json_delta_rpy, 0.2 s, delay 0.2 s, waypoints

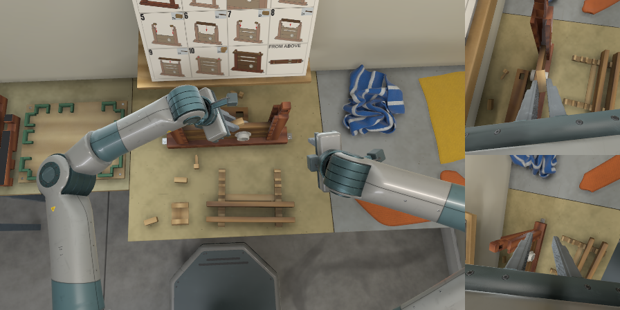R 553 -278 310, 40 -5 -91, -91 -8 -40, 43. L 657 -64 247, 13 -39 -91, -95 -31 0, 17. Base. Camera 363 -50 1110, 23 -1 -97, -4 -100 0

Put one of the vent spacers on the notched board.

{"right": {"position": {"x": -0.1, "y": -0.8, "z": -0.2}, "rotation": {"roll": -0.3, "pitch": 0.3, "yaw": 0.3}}, "left": {"position": {"x": 16.4, "y": -63.8, "z": 36.9}, "rotation": {"roll": -0.4, "pitch": -0.2, "yaw": -13.0}, "grip": 0.00}, "base": {"forward": 0.2, "left": 0.1, "turn_left": 0.0}}
